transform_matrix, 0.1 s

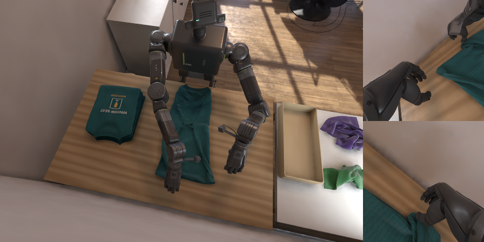R 751 32 58, 10 1 -99, 99 7 10, 34, tips 15 22 124, 21 71 125, 4 72 125, -13 72 122, -28 74 109. L 614 262 159, 0 0 -100, -99 10 0, 36, tips 15 -21 124, 21 -72 125, 4 -72 125, -12 -73 122, -28 -75 109. Base. Camera 835 87 1070, -39 -9 -92, -21 98 -1
right matrix: -0.071 0.992 0.102 0.751 0.997 0.071 0.007 0.032 0.000 0.102 -0.995 0.058; gripper: 0.034; thumb: 0.015 0.022 0.124; index: 0.021 0.071 0.125; middle: 0.004 0.072 0.125; ring: -0.013 0.072 0.122; little: -0.028 0.074 0.109
left matrix: -0.105 -0.994 -0.001 0.614 -0.994 0.105 -0.003 0.262 0.003 0.000 -1.000 0.159; gripper: 0.036; thumb: 0.015 -0.021 0.124; index: 0.021 -0.072 0.125; middle: 0.004 -0.072 0.125; ring: -0.012 -0.073 0.122; little: -0.028 -0.075 0.109
base: 0.000 0.000 0.000

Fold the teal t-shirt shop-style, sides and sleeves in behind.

right matrix: -0.071 0.993 0.097 0.750 0.997 0.071 0.009 0.030 0.002 0.097 -0.995 0.080; gripper: 0.035; thumb: 0.015 0.021 0.124; index: 0.021 0.072 0.125; ring: -0.013 0.072 0.121; little: -0.028 0.073 0.110
left matrix: -0.130 -0.991 0.001 0.617 -0.991 0.130 0.005 0.254 -0.005 0.000 -1.000 0.157; ring: -0.013 -0.073 0.122
